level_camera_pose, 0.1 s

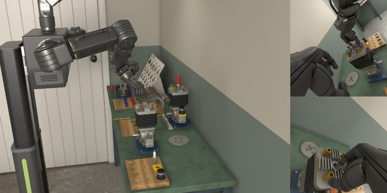R -43 525 1442, 4 100 -1, 91 -4 -41, 11, tips 12 23 105, 13 56 106, 6 36 62, -8 34 54, -18 33 49. L -83 463 1632, 17 95 -26, -51 31 80, 18, tips 14 -18 90, 14 -60 91, 5 -36 62, -8 -34 55, -18 -32 50. Base. Camera 776, -1 34 94, 100 2 0
R489631610504600499591496459011t500500500i500500500m500500500r500500500l500500500 L479616658517595474449531580018t500500500i500500500m500500500r500500500l500500500 B500500500

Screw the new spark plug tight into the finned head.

R489630610504600499591496459011m500501501r500500502l500500501 Ll501500500
